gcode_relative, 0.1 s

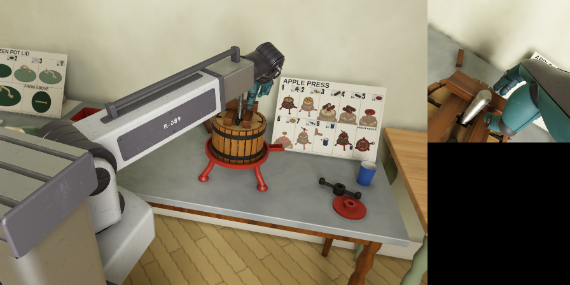R 668 -183 286, 0 16 -99, 99 17 2, 42, tips 15 19 122, 23 75 123, 6 76 123, -8 30 76, -17 31 65. Base. Camera -342 -429 771, 79 29 -53, 36 -93 3

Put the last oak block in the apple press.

G91 G1 X3.0 Y0.2 Z9.5 A0.0 B0.0 C-0.2 S41.3
